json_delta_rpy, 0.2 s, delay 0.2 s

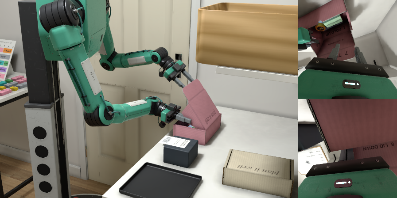R 554 10 103, 90 -42 -14, 43 90 6, 2. L 541 212 212, 73 -30 -61, 61 69 40, 50. Base. Camera 546 -1505 749, -11 93 -34, 99 12 1

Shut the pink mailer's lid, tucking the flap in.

{"right": {"grip": 0.00}, "left": {"position": {"x": 1.0, "y": -7.9, "z": 10.9}, "rotation": {"roll": 5.8, "pitch": 0.0, "yaw": -5.5}}}
